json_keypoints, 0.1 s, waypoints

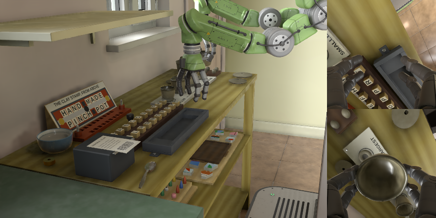R 491 -82 141, 0 0 -100, -82 57 0, 76, tips 19 -48 146, 18 45 146, -18 46 147, -18 -48 146. L 383 358 79, 0 0 -100, -82 57 0, 73, tips 19 45 146, 18 -44 146, -18 -44 146, -18 45 146. Base. Camera -65 1593 453, 40 -86 -31, -91 -41 -3
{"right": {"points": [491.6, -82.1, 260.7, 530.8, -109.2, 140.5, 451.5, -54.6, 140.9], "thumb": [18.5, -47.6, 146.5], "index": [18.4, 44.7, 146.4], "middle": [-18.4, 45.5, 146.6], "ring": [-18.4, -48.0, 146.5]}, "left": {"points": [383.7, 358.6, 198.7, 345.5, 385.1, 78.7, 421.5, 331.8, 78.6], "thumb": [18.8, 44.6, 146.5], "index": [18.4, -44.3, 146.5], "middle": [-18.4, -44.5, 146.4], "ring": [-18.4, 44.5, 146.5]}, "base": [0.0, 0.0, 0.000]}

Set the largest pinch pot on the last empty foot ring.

{"right": {"points": [489.6, -80.5, 262.3, 523.3, -104.0, 142.4, 456.3, -57.4, 142.2], "thumb": [18.4, -36.7, 146.2], "index": [18.4, 26.8, 144.6], "middle": [-18.4, 28.7, 145.1], "ring": [-18.4, -30.9, 145.8]}, "left": {"points": [383.5, 358.5, 198.2, 344.6, 385.1, 78.3, 421.4, 331.2, 78.1], "thumb": [18.8, 44.2, 146.5], "index": [18.4, -45.5, 146.4], "ring": [-18.4, 44.8, 146.5]}, "base": [0.0, -0.6, 0.000]}
